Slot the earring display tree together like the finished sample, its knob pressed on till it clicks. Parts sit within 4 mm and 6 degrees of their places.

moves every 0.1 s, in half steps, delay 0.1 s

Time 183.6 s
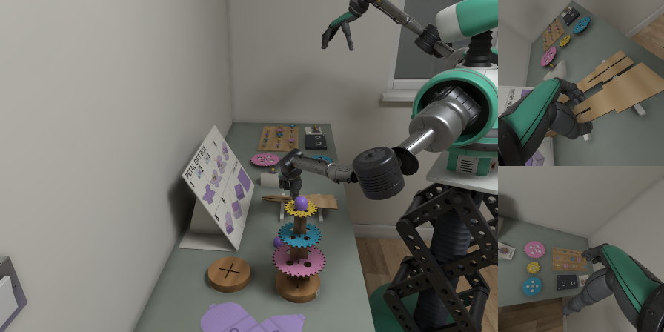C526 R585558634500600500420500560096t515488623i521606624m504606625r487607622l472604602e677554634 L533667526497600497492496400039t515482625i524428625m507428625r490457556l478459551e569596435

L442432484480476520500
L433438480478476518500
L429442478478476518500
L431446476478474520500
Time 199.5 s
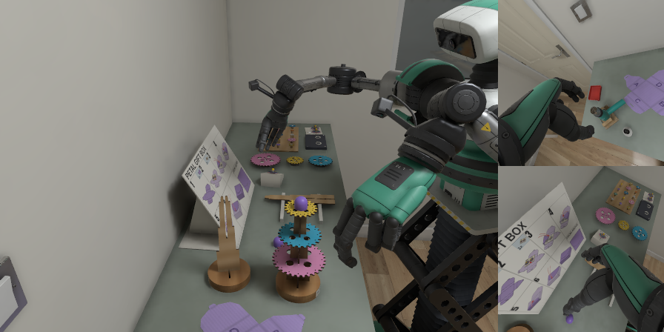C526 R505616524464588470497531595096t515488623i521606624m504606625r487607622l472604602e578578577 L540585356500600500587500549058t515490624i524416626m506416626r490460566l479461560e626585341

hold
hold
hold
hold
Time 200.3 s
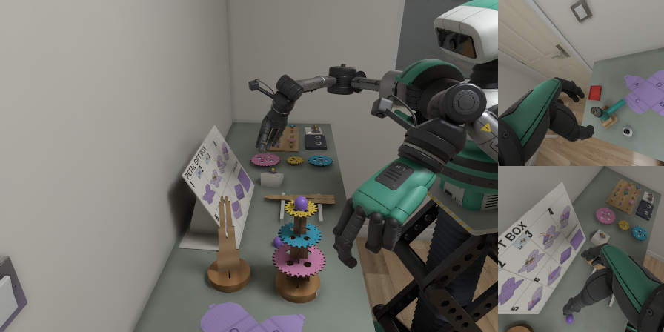C526 R505616524464588470497531595096t515488623i522605624m504606625r487592623l472599605e578578577 L540585356500600500587500549058t515490624i524416626m506416626r490460566l479461560e626585341

Rr502475452l504460454
Rl502486464
hold
Ri500498501r500500498l501501493
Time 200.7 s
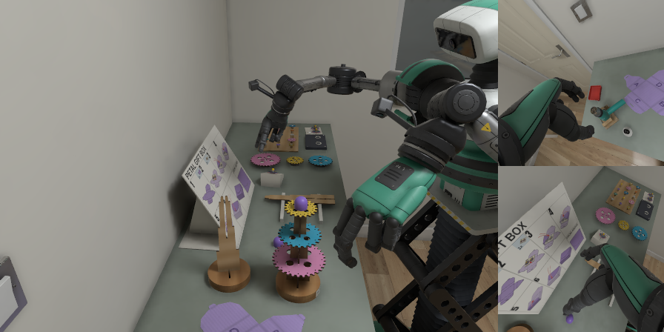C526 R505616524464588470498531595096t515488623i524605624m506606625r490540569l478538566e578578577 L540585357500600500587500549058t515490624i524416626m506416626r490460566l479461560e626585341

R500500500498504500500t500506501i500491501m500494500
R500500500498512498500t500511501i500486501m500488500r500500499
R502510500496522497500t500511501i500488500m500488500
R502524498492532498500t500512500i500490499m500488500
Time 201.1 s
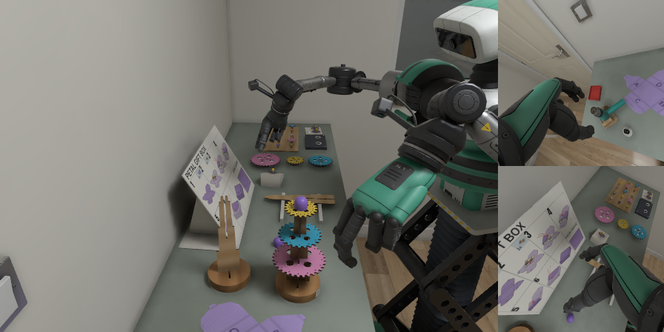C526 R505616524464588470501532595090t515493624i524596626m506601625r490540567l479539560e578578576 L540585357500600500587500549058t515490624i524416626m506416626r490460566l479461560e626585341

R502538498490536498500t500506500i500496500m500495500
R504546499488538500500t500506500i500496500m500495500
R504552499488538500500m500499500
R504554499488538500500t500508500i500495500m500497500r500500499
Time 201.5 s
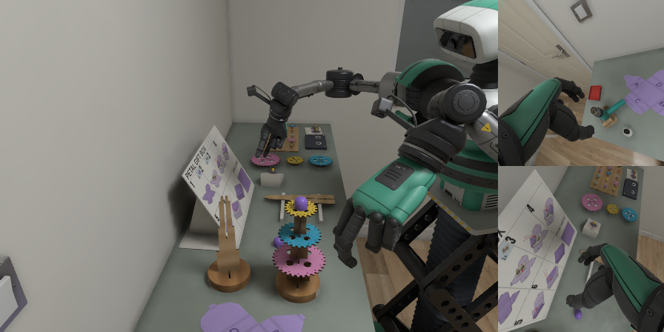C526 R505623524458587474523538590070t515504624i524588625m506590625r490540566l479539559e576580574 L540585356500600500587500549058t515490624i524416626m506416626r490460566l479461560e626585341

R504554499490538500500t500502500i500499500r501500500
R504554499490538500500t500505500i500498500m500497500
R504552499490538498500t500498500i500502500
R504550499488536498500r499500500
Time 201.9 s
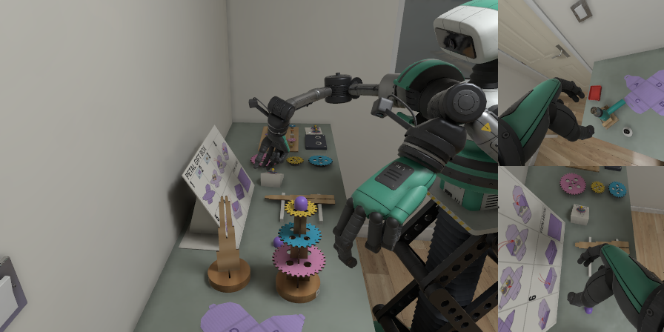C526 R506634524452585479546544577062t515509624i524585625m506588625r491540566l479539559e575585573 L540585357500600500587500549058t515490624i524416626m506416626r490460566l479461560e626585341

R506546499488536498500t500498500r499500500
R506542501488538498500
R506538501491538496500
R505536503491538496500
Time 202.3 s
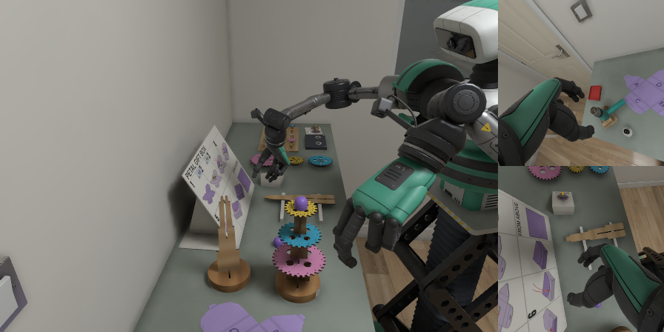C526 R507643524449585486564549559064t515508624i524586625m506587625r490540566l479539559e575589571 L540585357500600500587500549058t515490624i524416626m506416626r490460566l479461560e626585341

R508532502489536496500
R507528504489538494500
R507526504489538494500
R507524505489538494500
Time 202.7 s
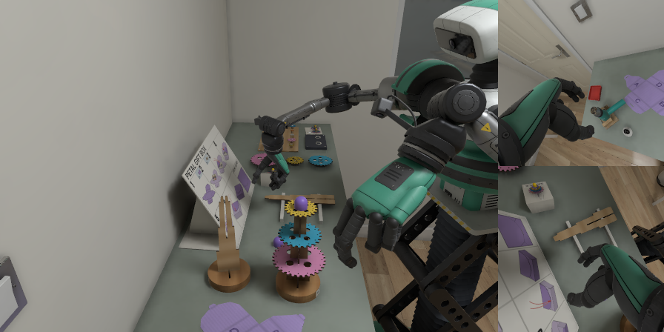C526 R508650524449586493579550537064t515508624i524586625m506586625r490540566l479539559e574592570 L540585357500600500587500549058t515490624i524416626m506416626r490460566l479461560e626585341

R507522505489536494500
R507520505491536492500
R507518505491536492500
R509518506489538492500
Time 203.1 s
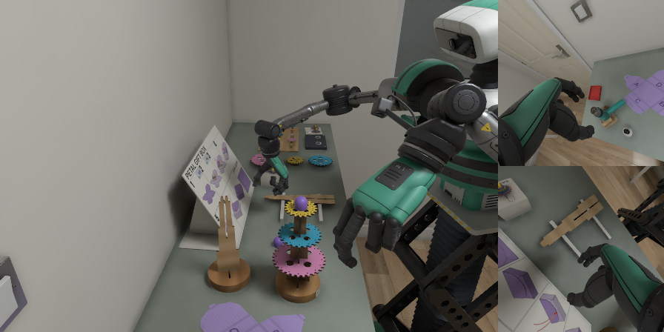C526 R509655526453588500587547511064t515508624i524586625m506586625r490540566l479539559e575594570 L540585357500600500587500549058t515490624i524416626m506416626r490460566l479461560e626585341

R509514508489538494500
R508514510489536494500
R510512510489536492500
R512512511489536492500
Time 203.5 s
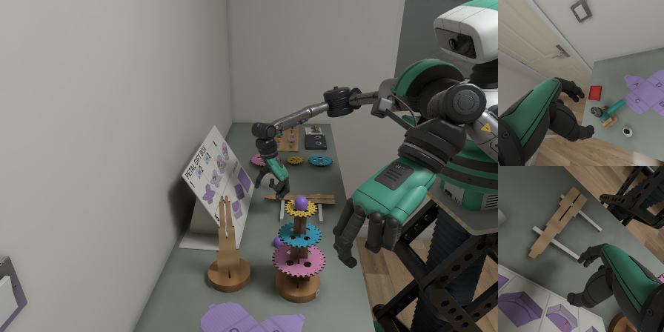C526 R511658527458591505589542485064t515508624i524586625m506586625r490540566l479539559e576596570 L540585357500600500587500549058t515490624i524416626m506416626r490460566l479461560e626585341

R512510511489538492500
R512510513489538492500
R513508515491536492500
R517510516491536492500
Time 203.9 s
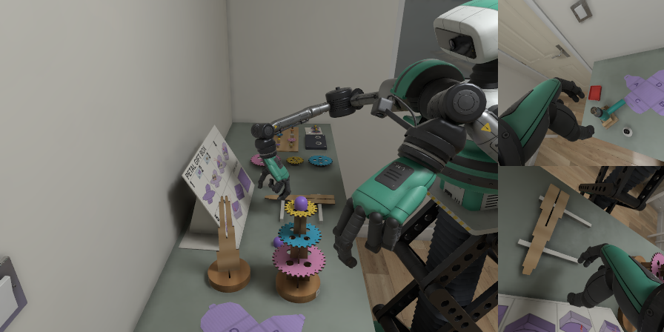C526 R513661529465593508584535459064t515508624i524586625m506586625r490540566l479539559e579596572 L540585357500600500587500549058t515490624i524416626m506416626r490460566l479461560e626585341

R517506516489538494500
R519506518489538494500
R520504520491536492500
R522504521491536492500
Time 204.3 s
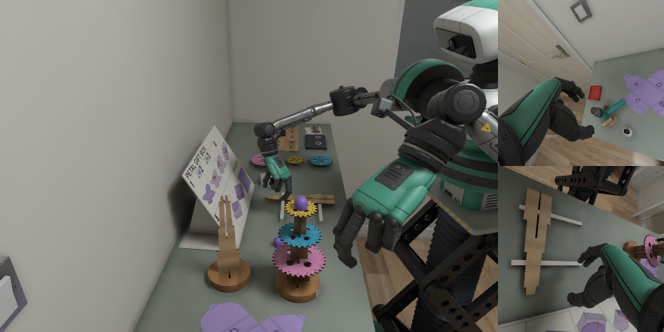C526 R517662533473596510572527437064t515508624i524586625m506586625r490540566l479539559e583596576 L540585357500600500587500549058t515490624i524416626m506416626r490460566l479461560e626585341

R524502523491538492500
R526500524489538492500
R527498526489538492500
R529498528491536492500
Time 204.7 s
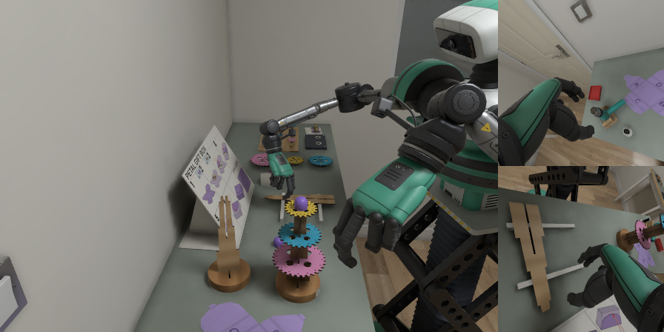C526 R522663537481598510555519419064t515508624i524586625m506586625r490540566l479539559e589594581 L540585357500600500587500549058t515490624i524416626m506416626r490460566l479461560e626585341

R531498529491536492500
R531498529491538492500
R531498531491538492500
R529498530491538492500
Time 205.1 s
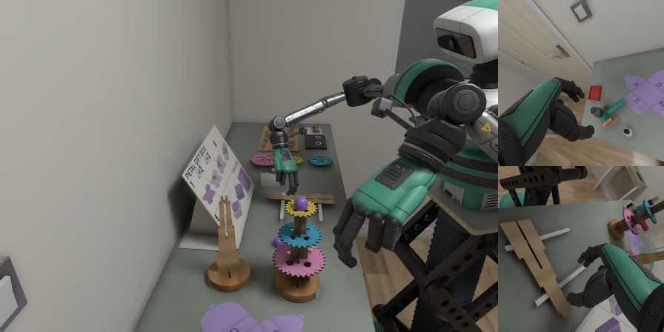C526 R528663543489599508533511406064t515508624i524586625m506586625r490540566l479539559e597590587 L540585357500600500587500549058t515490624i524416626m506416626r490460566l479461560e626585341

R529502530491538494500
R529504528491538494500
R524516523491536494500
R517530516491534494500
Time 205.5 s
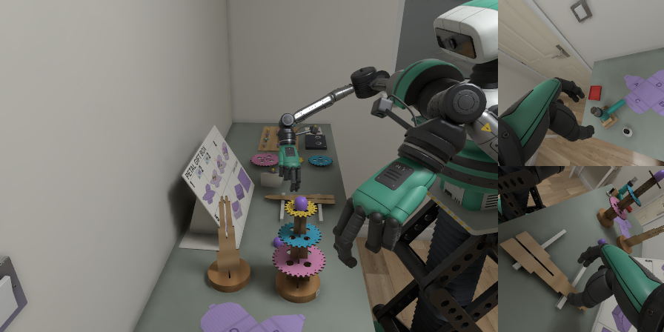C526 R534663549496600504507504400064t515508624i524586625m506586625r490540566l479539559e605583591 L540585357500600500587500549058t515490624i524416626m506416626r490460566l479461560e626585341

R509542508493528495500
R503542505496516497500
R500530500
R500514500500500500500
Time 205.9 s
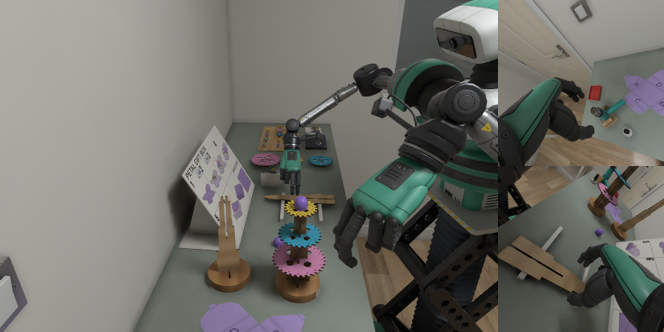C526 R537670551500600500488500401064t515508624i524586625m506586625r490540566l479539559e607582592 L540585357500600500587500549058t515490624i524416626m506416626r490460566l479461560e626585341

hold
hold
hold
R502518498
R502536498500502500500
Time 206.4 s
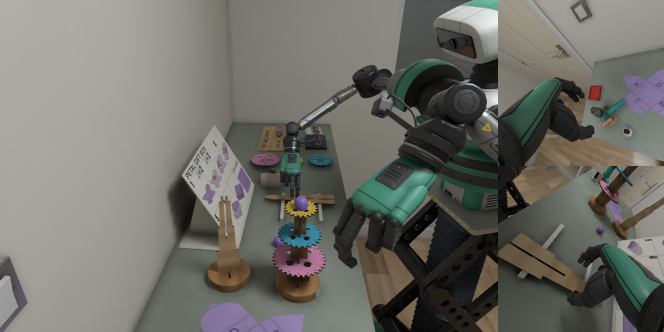C526 R537672551500600500488500401064t515508624i524586625m506586625r490540566l479539559e607583591 L540585357500600500587500549058t515490624i524416626m506416626r490460566l479461560e626585341

R502544498
R500534500
R500518500
hold
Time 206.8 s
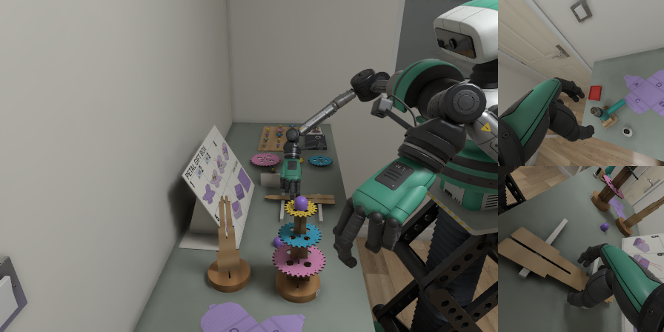C526 R537679551500600500487500401064t515508624i524586625m506586625r490540566l479539559e605587590 L540585357500600500587500549058t515490624i524416626m506416626r490460566l479461560e626585341

hold
Rt500503500i500497500m500497500
Rt500505500i500495500m500495500
Rt500505500i500495500
Rt500505500i500495500m500495500
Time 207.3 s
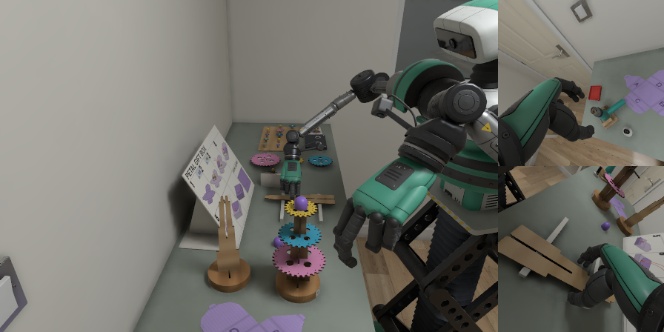C526 R537680551500600500487500401059t515510624i524584625m506584625r490540566l479539559e605587590 L540585357500600500587500549058t515490624i524416626m506416626r490460566l479461560e626585341

Rt500504500i500495500m500495500
Rt500504500i500495500m500495500
Rt500504500i500495500m500495500
Rt500504500i500495500m500495500
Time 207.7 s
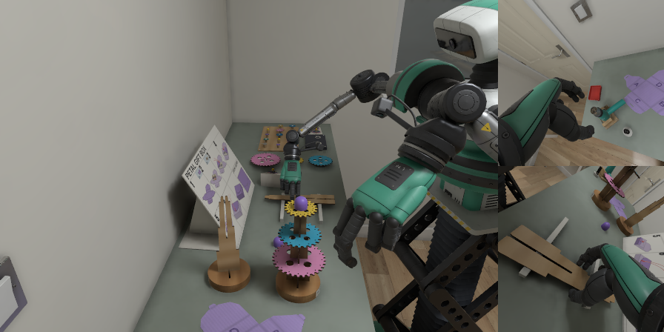C526 R537680551500600500487500401048t515515624i524578625m506578625r490540566l479539559e605587590 L540585357500600500587500549058t515490624i524416626m506416626r490460566l479461560e626585341

Rt500504500i500495500m500495500
Rt500504500i500495500m500495500
Rt500501500i500499500m500499500
Rt500505499i500498499m500498499r500500499
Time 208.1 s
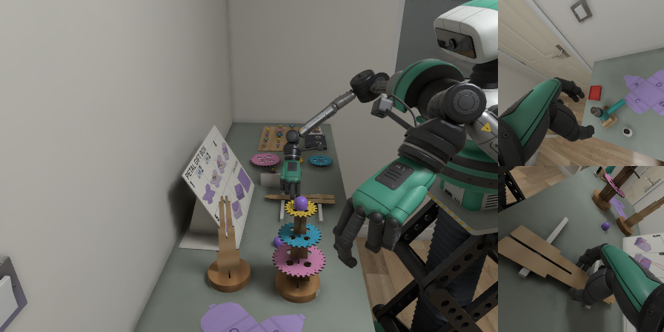C526 R537680551500600500487500401041t515517625i524573626m506573626r490540566l479539559e605587590 L540585357500600500587500549058t515490624i524416626m506416626r490460566l479461560e626585341

Rt500510498i499497499m500497498r500500497l500500497
Rt501511498i499495499m500496498
Rt501511499m500495499r500500497l501500497
R500492500t501510499i500494499r500500497l501501498
R500482500l501501498
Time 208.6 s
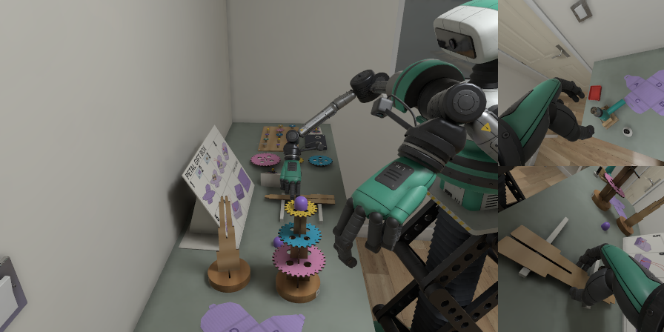C526 R537680551500600500487500401040t515518624i523573625m506573625r490540563l479539556e605587590 L540585357500600500587500549058t515490624i524416626m506416626r490460566l479461560e626585341

R498468500r500500497l500500498
R500464500r500500497l500500498
R500472500
Rr500501497l500501498
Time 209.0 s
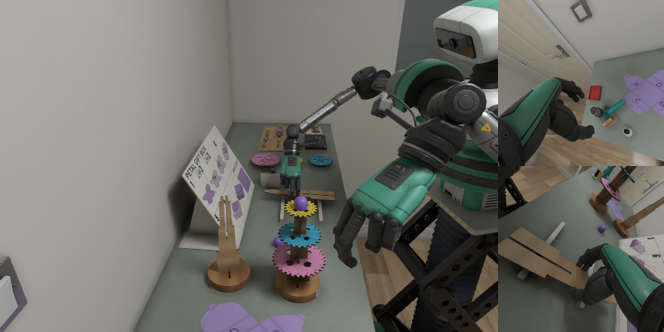C526 R537674551499600500487500401040t515518624i524573625m506573625r490540559l479540554e606585591 L540585357500600500587500549058t515490624i524416626m506416626r490460566l479461560e626585341

hold
hold
R500478500500500502500r500501499l500501499
R501454496499500506500
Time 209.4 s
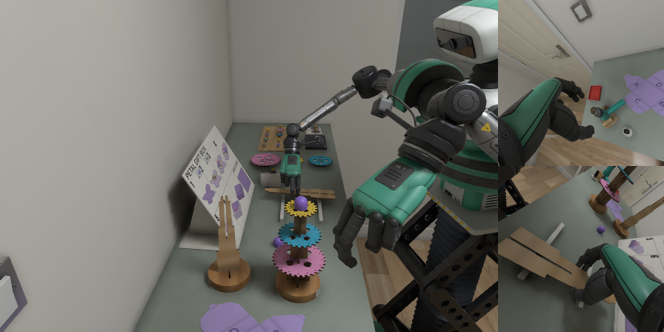C526 R537673551500600500487500401040t515518624i524573625m506573625r490540557l478541552e607584591 L540585357500600500587500549058t515490624i524416626m506416626r490460566l479461560e626585341

R494434480495498515500
R486430460487498524500r500502499
R478432445482498531500
R474440436479498533500
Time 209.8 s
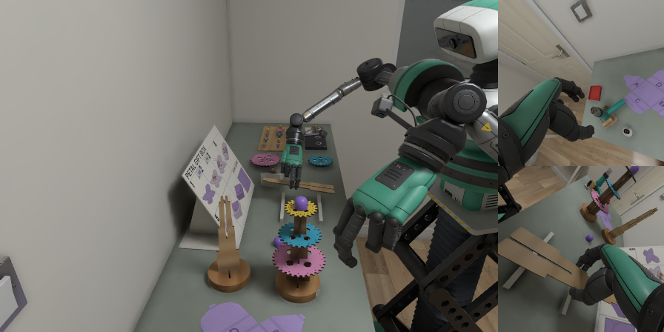C526 R534661545487599494488493401040t515518624i524573625m506573625r490542556l478542551e610577593 L540585357500600500587500549058t515490624i524416626m506416626r490460566l479461560e626585341

R473446431477498532500
R473446431475498532500
R473448431475498532500
R471448431475498532500
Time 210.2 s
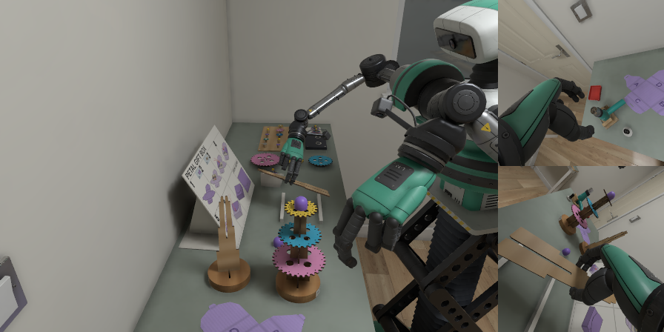C526 R529649531466592479493475403040t515518624i524573625m506573625r490543556l478542551e613574593 L540585357500600500587500549058t515490624i524416626m506416626r490460566l479461560e626585341

R471448429477498532500
R469446429477500532500
R469444431479502533500
R467440432479502533500
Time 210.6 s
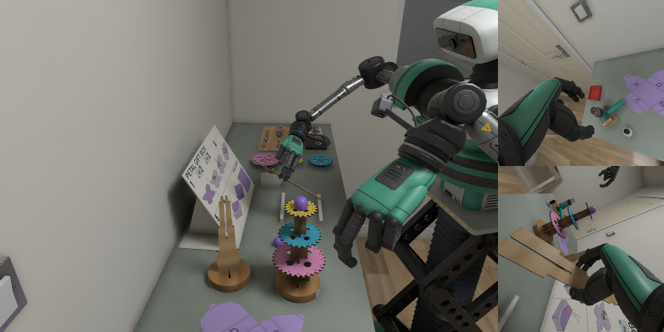C526 R522638517448578465501460408040t515518624i524573625m506573625r490543556l478542551e612576593 L540585357500600500587500549058t515490624i524416626m506416626r490460566l479461560e626585341

R464436434481504535500
R460432433483506535500
R459426439487510536500
R457420442489514535500
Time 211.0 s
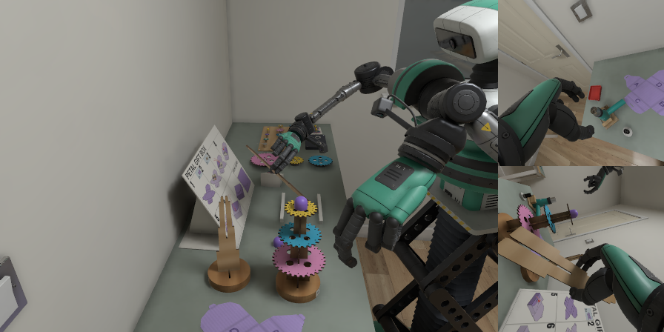C526 R514625503431559459509450414040t515518624i524573625m506573625r490543556l478542551e608580592 L540585357500600500587500549058t515490624i524416626m506416626r490460566l479461560e626585341

R455414450493518533500
R454412456498520532500
R455410460504522529500
R453412460507524528500e467596461
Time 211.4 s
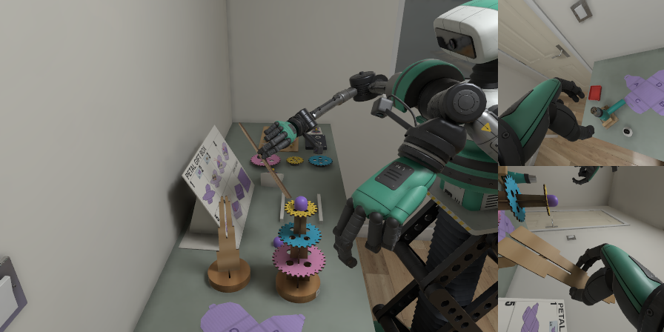C526 R505607493415540466509449415040t515518624i524573625m506573625r490543556l478542551e603587589 L540585357500600500587500549058t515490624i524416626m506416626r490460566l479461560e626585341

R452412456511522527500e452598445
R451418447515518526500e434580434
R454422436522512523500e418544430
R456430424526508522500
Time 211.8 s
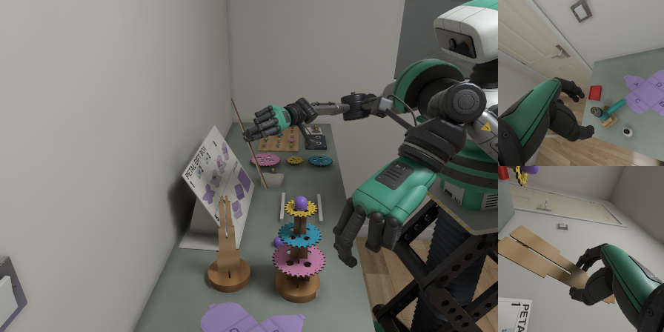C526 R495590484406527482505458410040t515518624i524573625m506573625r490543556l478542551e594604580 L540585357500600500587500549058t515490624i524416626m506416626r490460566l479461560e626585341

R458438416531502518500
R461446411533498517500
R464450407533496517500
R465458409533496517500
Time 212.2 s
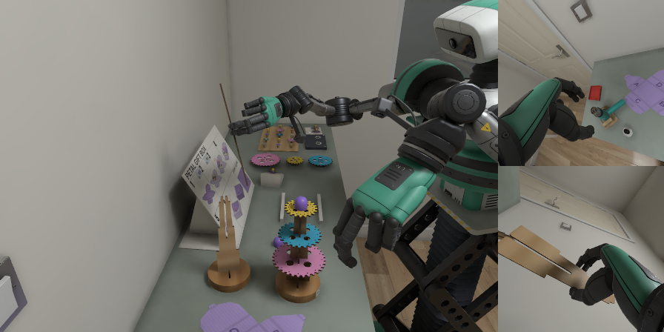C526 R487578468403519488508478403040t515518624i524573625m506573625r490543556l478542551e576603566 L540585357500600500587500549058t515490624i524416626m506416626r490460566l479461560e626584341

R469480420531496518500
R476504438525498519500
R486526467513498515500
R494530489504498509500
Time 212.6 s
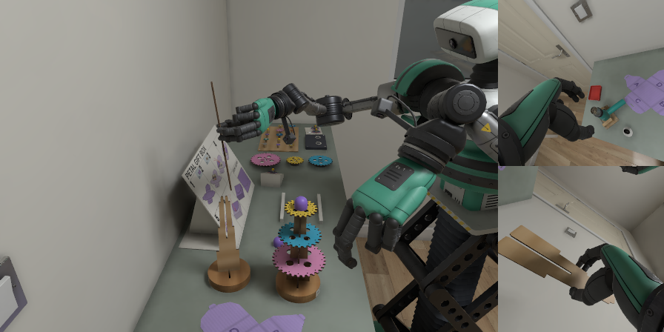C526 R482575453401509488512498401040t515518624i524573625m506573625r490543556l478542551e564598552 L540585356500600500587500549058t515490624i524416626m506416626r490460566l479461560e626584341

R500522502
hold
hold
R500500498
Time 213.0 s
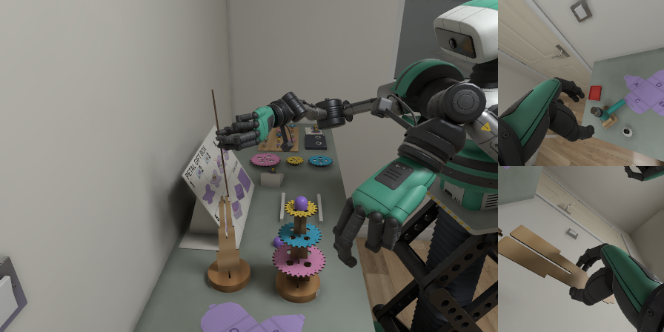C526 R481579453401507488512499401040t515518624i524573625m506573625r490543556l478542551e565600552 L540585357500600500587500549058t515490624i524416626m506416626r490460566l479461560e626584341

hold
R500504498502502502500
R502512498500506508500
R504516499500506508500
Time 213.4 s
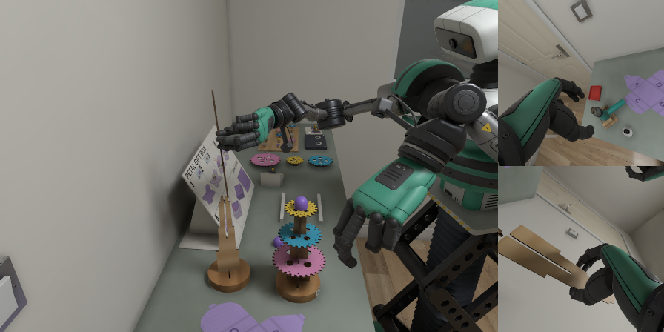C526 R481579452401506489511500401040t515518624i524573625m506573625r490543556l478542551e565601551 L540585356500600500587500549058t515490624i524416626m506416626r490460566l479461560e626584341

R504516499
R500512500500502502500
R500516500
R500522502
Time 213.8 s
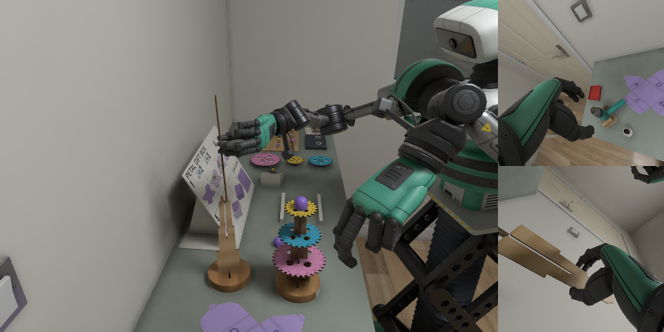C526 R482582452400503491509500400040t515518624i524573625m506573625r490543556l478542551e566605550 L540585356500600500587500549058t515490624i524416626m506416626r490460566l479461560e626584341

R500528500
R500540500
R500558500
R502574500
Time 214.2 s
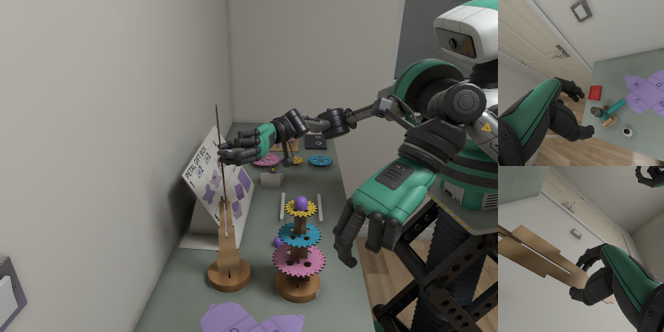C526 R482589452400503491509500400040t515518624i524573625m506573625r490543556l478542551e568609550 L540585357500600500587500549058t515490624i524416626m506416626r490460566l479461560e626584341

R502584500
R502580500
R500572502
R500556500
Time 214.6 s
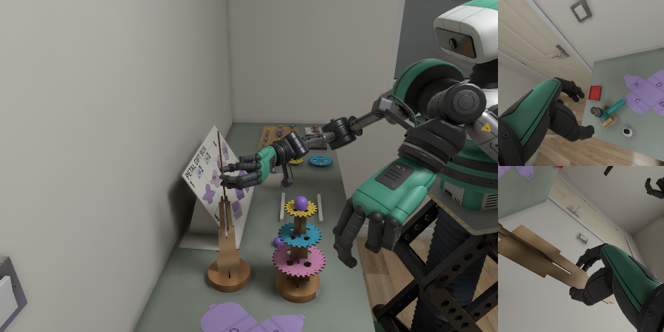C526 R482605452400503491509500400040t515518624i524573625m506573625r490543556l478542551e573617549 L540585357500600500587500549058t515490624i524416626m506416626r490460566l479461560e626584341

R500540500
R500522500
hold
hold
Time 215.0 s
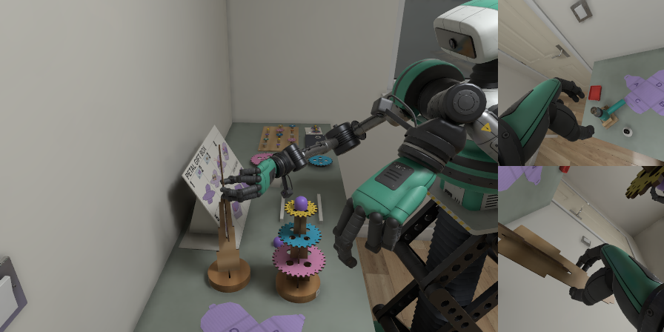C526 R482612452400503491509500400040t515518624i524573625m506573625r490543556l478542551e577622548 L540585356500600500587500549058t515490624i524416626m506416626r490460566l479461560e626584341

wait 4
R500498500t502510498
hold
hold
hold
R502506500500496500500
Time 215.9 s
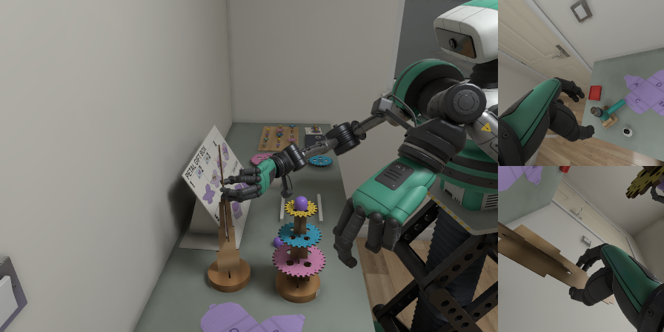C526 R481612452400503491509500400040t516518624i524573625m506573625r490543556l478542551e576622548 L540585357500600500587500549058t515490624i524416626m506416626r490460566l479461560e626584341

R500512502500494502500
R500516502
R500514500
R502514498
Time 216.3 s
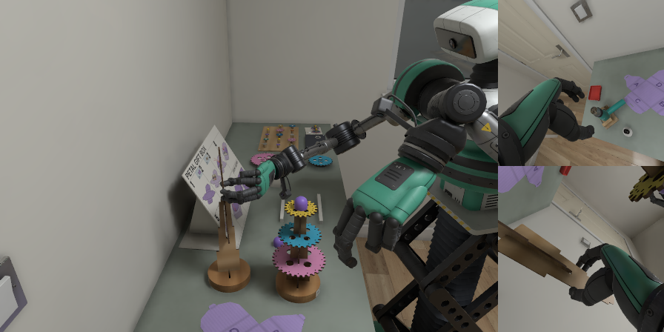C526 R481614453401502489511500401040t516518624i524573625m506573625r490543556l478542551e577621549 L540585357500600500587500549058t515490624i524416626m506416626r490460566l479461560e626584341

R502516500500500502500
R502526500499500504500
R500536502499500504500
R500554502t500510499
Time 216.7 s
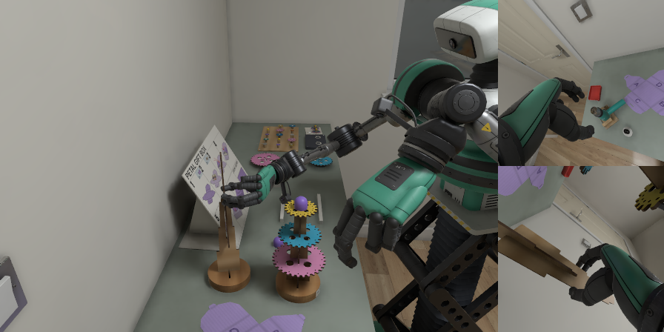C526 R482618452401501489511500401040t516518624i524573625m506573625r490543556l478542551e579624548 L540585356500600500587500549058t515490624i524416626m506416626r490460566l479461560e626584341

R500570500500500502500
R502578500
R502574500
R500562500
